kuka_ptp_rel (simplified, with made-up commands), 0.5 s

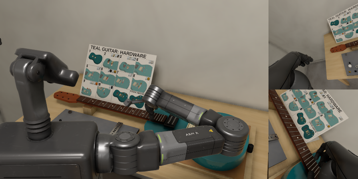R joints 84 80 -76 131 52 -67 50, 454 -316 106, 16 -11 -98, 98 10 15, 18, tips 17 24 106, 17 70 107, 7 43 74, -10 40 66, -22 39 59. L joints 137 51 -67 95 95 -115 46, 389 269 460, 1 -1 -100, -100 0 -1, 96, tips 15 12 123, 21 -106 124, 4 -106 125, -13 -107 122, -28 -104 102. Torso joints 231. Base. Camera -529 -263 817, 86 2 -51, 1 -100 -2

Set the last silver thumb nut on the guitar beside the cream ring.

R: PTP_REL {A1 -0.32, A2 -11.38, A3 0.13, A4 -4.95, A5 2.05, A6 5.59, A7 -14.94}
R: GRIP(17.9)
L: PTP_REL {A1 -0.08, A2 0.05, A3 -0.01, A4 0.09, A5 0.00, A6 0.05, A7 0.03}
